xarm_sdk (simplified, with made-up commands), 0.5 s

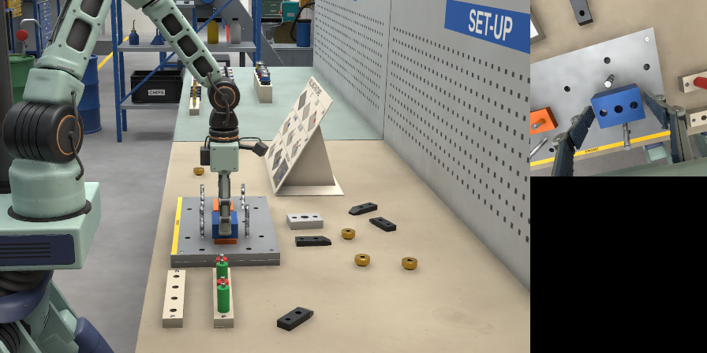R 361 202 72, 0 0 -100, -1 -100 0, 96. Base. Camera 312 -1302 630, 9 95 -29, 100 -9 1
arm.set_servo_cartesian([360.8, 202.2, 71.9, 179.9, -0.2, -0.8])
arm.set_gripper_position(593)
base.move(0.0, 0.0, 0.0)

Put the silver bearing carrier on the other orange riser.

arm.set_servo_cartesian([361.7, 202.5, 121.4, 180.0, -0.2, -1.1])
arm.set_gripper_position(625)
base.move(-0.1, 0.2, 0.0)
